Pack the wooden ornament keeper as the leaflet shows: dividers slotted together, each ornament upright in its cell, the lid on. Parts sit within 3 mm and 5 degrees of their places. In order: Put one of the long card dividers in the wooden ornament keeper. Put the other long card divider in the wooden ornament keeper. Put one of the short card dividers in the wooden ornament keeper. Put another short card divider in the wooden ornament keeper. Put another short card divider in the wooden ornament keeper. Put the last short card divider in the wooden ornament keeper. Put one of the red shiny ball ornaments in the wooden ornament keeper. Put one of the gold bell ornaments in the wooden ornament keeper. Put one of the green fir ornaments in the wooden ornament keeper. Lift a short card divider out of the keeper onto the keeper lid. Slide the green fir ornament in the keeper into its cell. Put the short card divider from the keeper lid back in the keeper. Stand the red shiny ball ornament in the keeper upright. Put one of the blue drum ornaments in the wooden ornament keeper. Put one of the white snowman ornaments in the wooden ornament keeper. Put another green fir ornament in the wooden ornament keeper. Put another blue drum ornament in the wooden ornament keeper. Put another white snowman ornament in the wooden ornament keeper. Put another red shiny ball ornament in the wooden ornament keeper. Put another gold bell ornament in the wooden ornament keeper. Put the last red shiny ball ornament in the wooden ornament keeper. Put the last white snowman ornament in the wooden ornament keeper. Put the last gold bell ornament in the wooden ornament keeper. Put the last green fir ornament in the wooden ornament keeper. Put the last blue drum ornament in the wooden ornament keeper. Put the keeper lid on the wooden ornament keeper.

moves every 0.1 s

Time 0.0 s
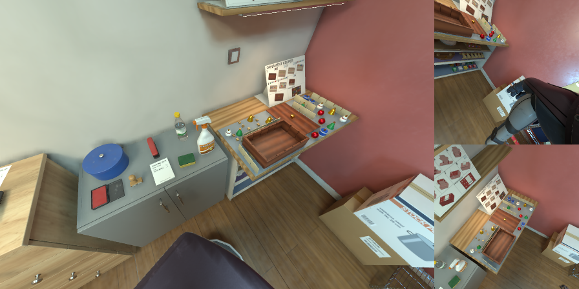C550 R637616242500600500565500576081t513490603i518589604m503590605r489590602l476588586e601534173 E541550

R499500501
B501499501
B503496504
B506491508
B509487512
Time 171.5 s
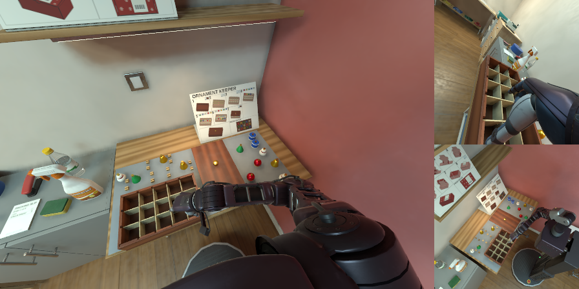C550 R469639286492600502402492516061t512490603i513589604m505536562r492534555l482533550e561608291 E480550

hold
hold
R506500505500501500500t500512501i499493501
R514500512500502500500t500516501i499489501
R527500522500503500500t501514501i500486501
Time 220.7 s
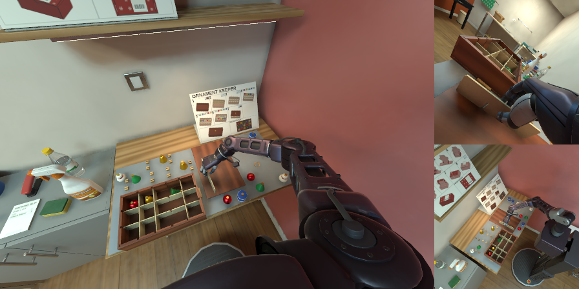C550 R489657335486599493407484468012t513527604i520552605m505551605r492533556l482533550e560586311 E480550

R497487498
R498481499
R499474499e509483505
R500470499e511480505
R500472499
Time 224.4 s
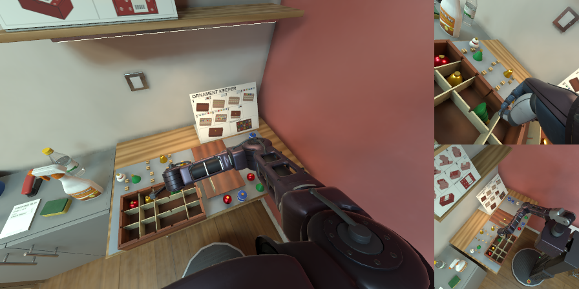C550 R453642315501600495454505589000t513533604i514546604m505537561r492534554l482533549e531588314 E480550

R490512496500513497500e460463513
R496513498i499502501e479483504
R499508498500501500500e492496500
R500502499
R499500499500500500500
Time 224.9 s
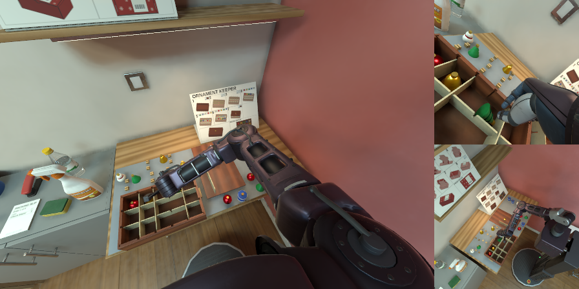C550 R451646315502600495462505592001t512529605i513549606m505537562r492534556l482533550e520578317 E480550

hold
hold
hold
hold
R499508499
R498516499
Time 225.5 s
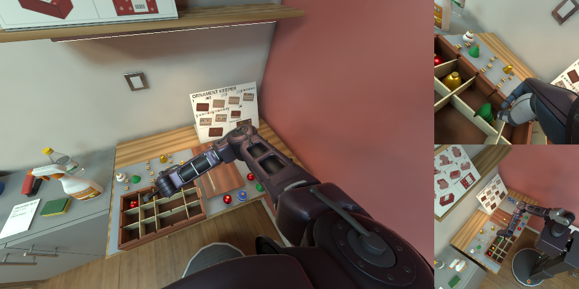C550 R451648315502600495462506592001t512529605i513549606m505537562r492534556l482533550e520579317 E480550

R497519499
R498518499
R498515499
R499512499
R497507498
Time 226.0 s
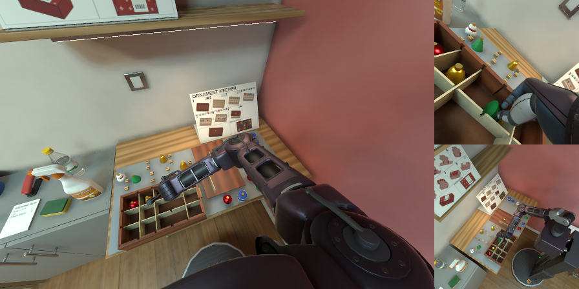C550 R450656315502600495462506592001t512529605i513549606m505537562r492534556l482533550e519584314 E480550

R495504497
R494501497
R493499497e493498499
R493498497e492497499
R493498497
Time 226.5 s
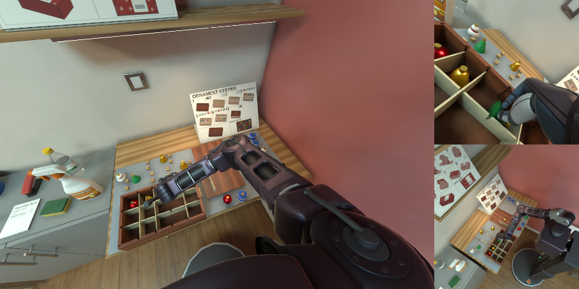C550 R448657314502600495462505592001t512529605i513549606m505537562r492534556l482533550e516585313 E480550

R493499496
R493499496
R493500496
R493500497
R493501497
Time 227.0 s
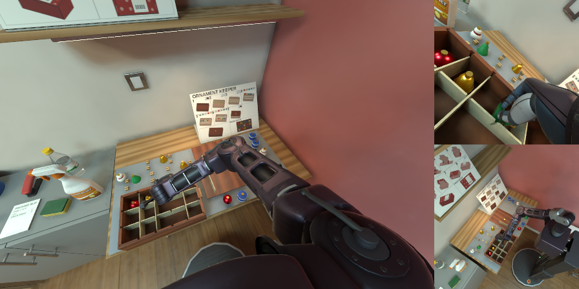C550 R445657312502600495462506592001t512529605i513549606m505537562r492534556l482533550e513585312 E480550

R492501497
R493501496
R493501496
R493501497
R493501497
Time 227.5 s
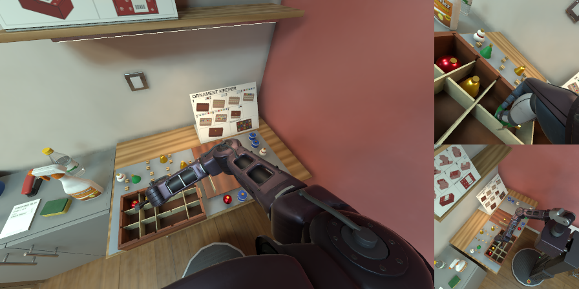C550 R441657311502600495462506592001t512529605i513549606m505537562r492534556l482533550e509586310 E480550

R493501497
R493500497
R492499497
R492499497
R493499497m500500501
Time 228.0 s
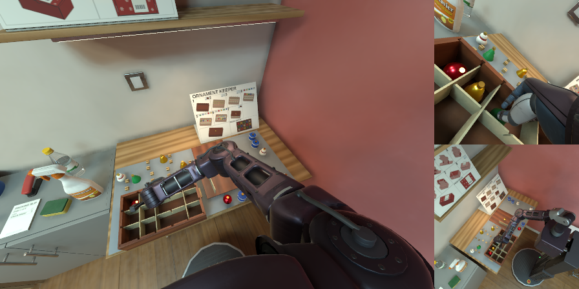C550 R437657310502600495462505592001t513529605i513549606m505537562r492534556l482533550e506587308 E480550

R493498496
R494496496
R495493497e495494501
R499487499
R503483500
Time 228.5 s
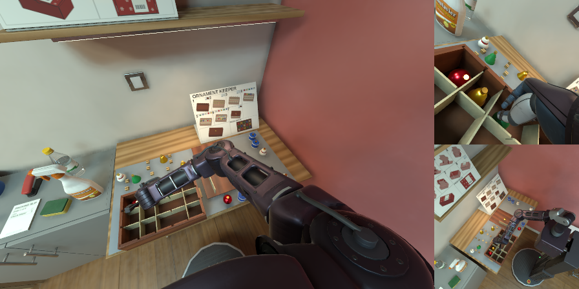C550 R435654309502600495462506592001t513529605i513549606m505536563r492534556l482533550e504585308 E480550

R505481502e502484510
R505482502e501479511
R503488501e500484508
hold
R500499499
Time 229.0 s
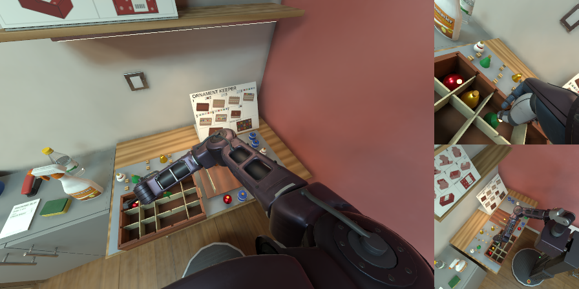C550 R437647310502600495462505592001t513529605i513549606m505536563r492534556l482533550e505578312 E480550

hold
hold
R500500499
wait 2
R505503500503495502500t500495500i499506500
R509507500507490503500
R512508500508488504500
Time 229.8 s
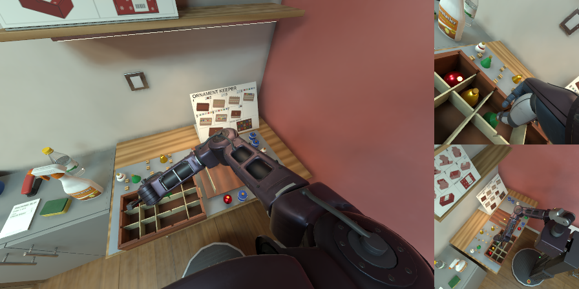C550 R438648310501600498458503591005t513527605i513551606m505537563r492534556l482533550e508578313 E480550

R511507500507489504500
R507504500504493502500
R502502499502497501500
hold
hold
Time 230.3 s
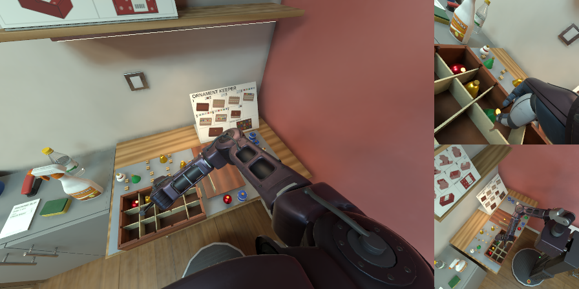C550 R441651310496600506447493584009t512524605i513554606m505537563r492534556l482533550e512579314 E480550

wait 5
R500500500
hold
hold
hold
R500505500
R500511500501500499500
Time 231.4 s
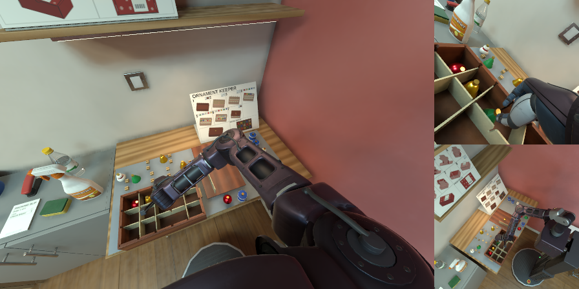C550 R442652311496600506447493584009t512524605i513554606m505537563r492534556l482533550e512580314 E480550

R500513499e496505496
R500512498
R500507499
hold
hold
hold
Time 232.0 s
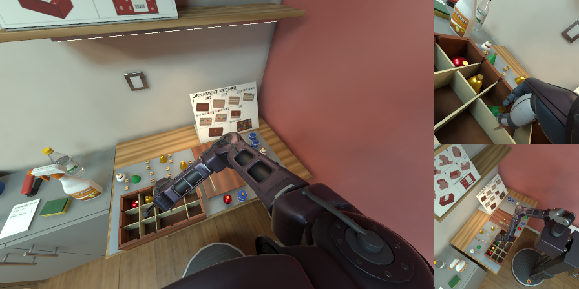C550 R442656311497600506447493584008t513525605i513554606m505537563r492534556l482533550e511582313 E480550

Rt500507500i501494500
hold
Rt500507500i501493500
Rt500503499i500496499
Rt501506498i501493498m500500498r500500498l501500499
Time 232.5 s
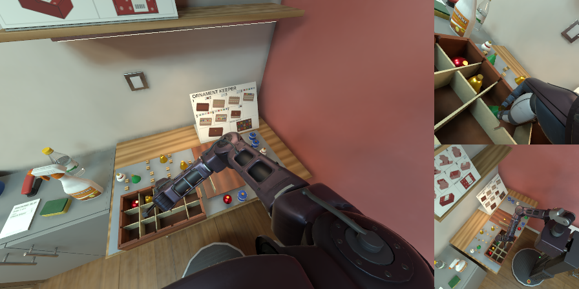C550 R442656311497600506447493584002t512529605i513550606m505537563r492534556l482533550e511582313 E480550

Rm500500497l501500498
Rr500500497
Rm500500497l500500498
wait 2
R498497499m500500499r500501499l500501499
R497494499
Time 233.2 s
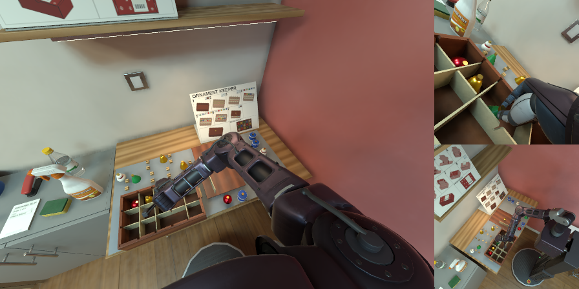C550 R442656311497600506447493584001t513529605i513550606m505537558r492534552l482533547e511582313 E480550

R493494499
R490497498
R489499498
R490500498
R494500499
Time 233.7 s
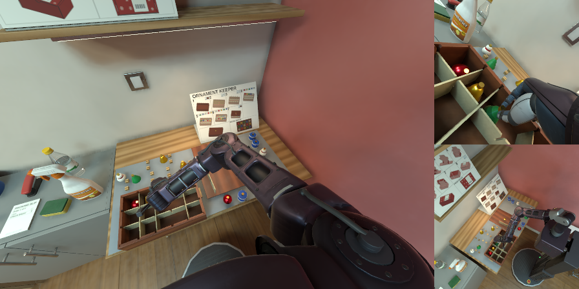C550 R437654311497600506447493584001t513529605i513550606m505537558r492535552l482534546e508582312 E480550

hold
hold
R500499499
hold
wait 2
R500502500
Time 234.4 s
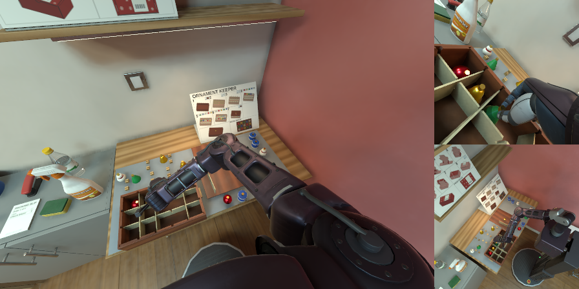C550 R437654310497600506447493584001t513529605i513550606m505537558r492535552l482534546e507582311 E480550

R501503500
R501504500
R501504499501500501500
hold
hold
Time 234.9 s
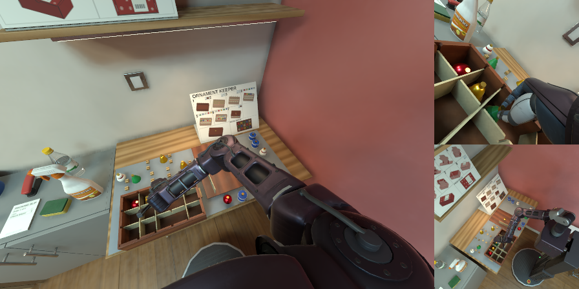C550 R437656311496600507447492584001t513529605i513550606m505537558r492535552l482534546e508583311 E480550

hold
hold
Rt500504499i501496499
Rt500501500i500499500
Rt500499500i500501500
Rt500497500i499503500
